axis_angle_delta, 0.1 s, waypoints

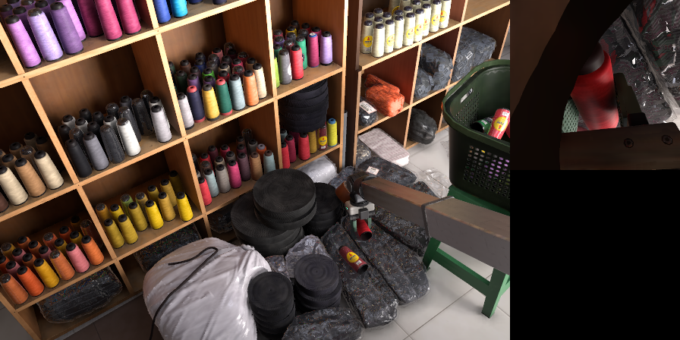R 462 -878 104, -10 23 -97, -91 -41 0, 42. Camera 470 278 1426, 23 -71 -66, -97 -22 -10

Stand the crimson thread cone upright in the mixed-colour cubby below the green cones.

position: 0.0 0.0 0.0; rotation: -0.48 -0.64 0.60 0.9; gripper: 3.2
